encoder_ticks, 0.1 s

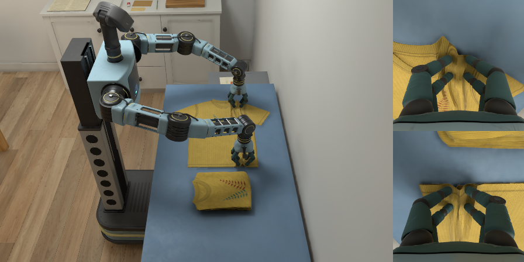R joints 84 22 -107 51 -81 71 28, 602 -203 16, 0 0 -100, -100 0 0, 21, tips 19 -19 131, 19 19 131, -19 19 131, -19 -19 131. L joints 82 24 -101 51 -87 74 28, 600 210 16, 0 0 -100, 100 1 0, 22, tips 18 20 131, 19 -19 131, -19 -18 131, -19 18 131. Torso joints 654. Base. Camera 462 -1359 1290, -4 73 -69, 100 3 -3
3008,2301,825,2625,1123,2860,2367,21,19,-19,131,19,19,131,-19,19,131,-19,-19,131,2976,2321,900,2633,1059,2889,2367,22,18,20,131,19,-19,131,-19,-18,131,-19,18,131,654,0,0,2048

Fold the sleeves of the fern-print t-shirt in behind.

3004,2296,826,2615,1124,2860,2361,13,19,-14,129,19,12,129,-19,12,129,-19,-12,129,2972,2317,900,2625,1060,2888,2364,15,18,15,129,19,-12,128,-19,-11,128,-19,11,128,654,0,0,2048
